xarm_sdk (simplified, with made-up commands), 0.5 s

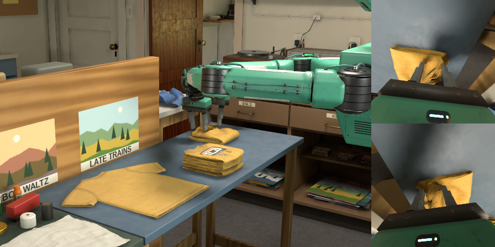R 715 -55 53, -2 17 -98, -100 -1 2, 46. L 717 52 55, -1 -17 -99, 100 0 -1, 46. Base. Camera -327 1707 579, 54 -80 -25, -83 -56 1
right.set_servo_cartesian([715.3, -55.3, 53.4, 178.9, 9.9, -89.8])
right.set_gripper_position(358)
left.set_servo_cartesian([716.8, 52.4, 55.5, -179.4, 9.7, 89.9])
left.set_gripper_position(358)
base.move(0.0, 0.0, 0.0)

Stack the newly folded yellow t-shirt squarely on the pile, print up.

right.set_servo_cartesian([707.6, -55.9, 53.3, 179.6, 10.0, -89.5])
right.set_gripper_position(435)
left.set_servo_cartesian([707.9, 52.3, 55.5, -180.2, 10.0, 89.6])
left.set_gripper_position(435)
